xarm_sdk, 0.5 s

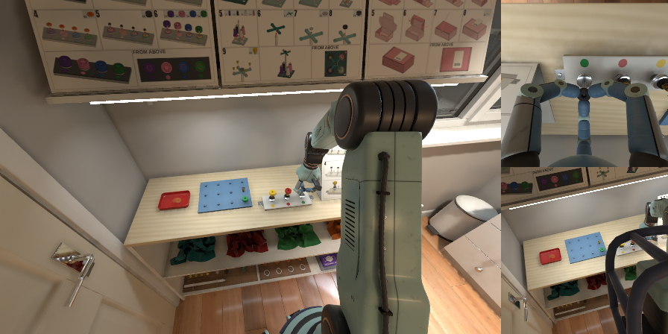R 417 -255 64, 0 -1 -100, 73 68 0, 15, tips 0 -16 133, 14 7 132, -13 7 133. Base. Head -25 42. Camera 48 175 666, 67 -31 -67, -42 -91 0
arm.set_servo_cartesian([417.4, -254.9, 64.2, -179.9, 0.4, 133.2])
arm.set_gripper_position(89)
arm.move_thumb(0.0, -16.1, 132.6)
arm.move_index(13.5, 6.9, 132.5)
arm.move_middle(-13.4, 6.8, 132.5)
base.move(0.0, 0.0, 0.0)
head.move(-24.9, 41.9)

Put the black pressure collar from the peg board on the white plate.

arm.set_servo_cartesian([417.2, -255.0, 50.9, -179.9, 0.4, 133.2])
arm.set_gripper_position(2)
arm.move_thumb(0.0, -12.6, 130.7)
arm.move_index(9.4, 3.8, 130.0)
arm.move_middle(-9.7, 3.5, 130.2)
base.move(0.0, -0.1, 0.0)
